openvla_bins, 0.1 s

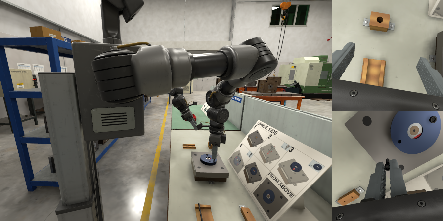R 234 219 730, 0 97 23, 41 -21 89, 9. L 205 106 1040, 57 81 11, -13 22 -97, 98. Base. Camera 515, 0 -97 -23

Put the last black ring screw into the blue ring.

126 127 133 128 121 126 1 128 128 128 128 128 128 228 128 128 128
